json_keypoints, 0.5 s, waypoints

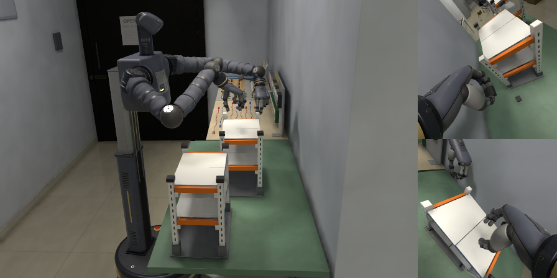R 512 -104 395, -1 1 -100, 87 50 0, 40, tips 15 19 124, 23 74 125, 6 75 125, -10 40 66, -21 39 60. L 592 185 296, -3 -3 -100, -31 95 -2, 22, tips 15 -28 124, 24 -65 125, 7 -65 125, -10 -42 56, -22 -41 51. Base. Camera 843 -1792 903, -24 90 -36, 97 25 -4
{"right": {"points": [512.7, -105.1, 514.5, 485.8, -118.9, 394.6, 537.6, -89.0, 394.4], "thumb": [15.1, 19.3, 124.1], "index": [23.5, 73.9, 125.0], "middle": [6.2, 74.5, 125.1], "ring": [-9.6, 40.2, 66.1], "little": [-21.4, 38.6, 60.0]}, "left": {"points": [595.6, 188.4, 415.7, 585.9, 204.8, 295.4, 598.9, 165.3, 296.1], "thumb": [15.0, -28.4, 124.3], "index": [24.2, -64.9, 125.3], "middle": [6.8, -65.2, 125.2], "ring": [-10.1, -42.0, 56.3], "little": [-21.8, -41.4, 51.3]}, "base": [0.0, 0.0, 0.000]}

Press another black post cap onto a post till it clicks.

{"right": {"points": [512.6, -104.9, 514.4, 485.5, -119.0, 394.4, 538.3, -89.4, 394.3], "thumb": [14.9, 19.1, 124.0], "index": [23.5, 73.8, 125.1], "middle": [7.0, 74.4, 125.0], "ring": [-9.7, 40.2, 65.8], "little": [-21.2, 38.6, 60.1]}, "left": {"points": [599.5, 100.5, 477.9, 596.6, 113.1, 357.9, 601.8, 86.4, 358.0], "thumb": [17.1, -47.8, 118.0], "index": [22.6, -55.3, 122.5], "middle": [6.1, -55.4, 121.3], "ring": [-9.6, -40.8, 57.5], "little": [-21.1, -40.6, 52.0]}}
